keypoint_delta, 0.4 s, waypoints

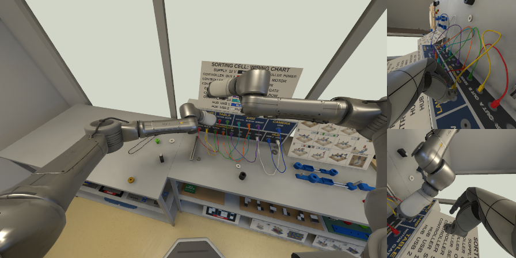R 106 320 550, 11 65 75, -98 -3 17, 16, tips 15 28 134, 17 74 135, 6 47 80, -11 43 71. L 98 533 612, 12 66 74, -96 -11 26, 0, tips 17 -40 134, 18 -61 135, 7 -49 68, -11 -47 60. Base. Camera 1500, 0 70 72, 100 0 0

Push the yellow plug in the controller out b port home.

R500500500495499500504500498t500500500i500500500m500500500r500501500 L500503506501500501501500501t503469485i506531483m500500500r500500500 B500500500
